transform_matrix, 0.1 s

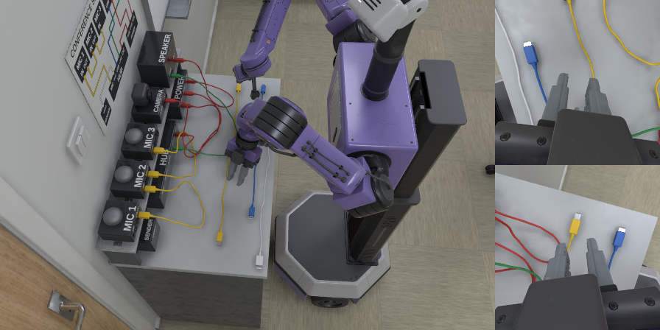R 395 -291 112, 21 -46 -87, -91 -41 0, 25. L 398 86 84, 23 44 -87, 89 -46 0, 25. Base. Camera 308 730 1271, 4 -50 -86, -100 -6 -1
right matrix: 0.359 -0.910 0.206 0.395 -0.788 -0.414 -0.455 -0.291 0.500 0.001 -0.866 0.112; gripper: 0.025
left matrix: 0.397 0.888 0.232 0.398 0.771 -0.460 0.441 0.086 0.498 0.004 -0.867 0.084; gripper: 0.025
base: 0.000 0.000 0.000

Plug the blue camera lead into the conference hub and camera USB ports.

right matrix: 0.172 -0.980 0.098 0.359 -0.849 -0.198 -0.490 -0.296 0.500 0.001 -0.866 0.095
left matrix: 0.218 0.968 0.122 0.368 0.837 -0.250 0.488 0.110 0.503 -0.004 -0.864 0.082
